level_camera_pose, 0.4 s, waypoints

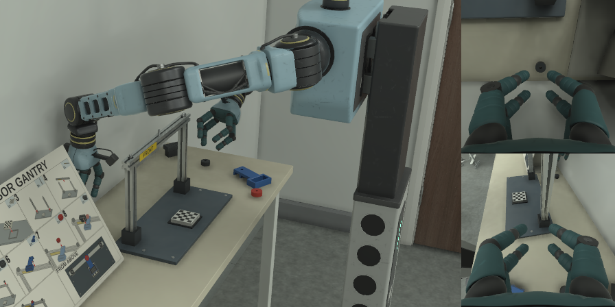R -22 795 1909, -41 57 -71, -86 0 50, 32, tips 19 -24 131, 19 24 131, -19 24 131, -19 -24 131. L -322 821 1599, -4 100 2, -37 1 -93, 26, tips 19 21 131, 19 -21 131, -19 -21 131, -19 21 131. Base. Camera 924, 2 40 92, 100 -4 0
R494699727459557429414500550032t500500500i500500500m500500500r500500500 L420705650496600502463501407026t500500500i500500500m500500500r500500500 B500500500

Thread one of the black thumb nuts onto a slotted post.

Rt500501500 L419727649495600502465500406026t500500499
